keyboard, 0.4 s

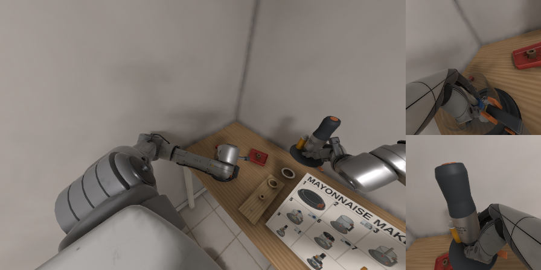R 437 429 391, -26 69 68, 93 -2 38, 37, tips 14 23 134, 26 75 136, 7 77 135, -11 47 60. L 121 639 513, 0 100 7, 4 7 -100, 16, tips 16 -33 134, 27 -66 135, 7 -65 135, -11 -46 60. Base. Camera 724, 0 65 76, 100 0 0

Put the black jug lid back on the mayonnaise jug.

R> x15 L> f5 w1 x15
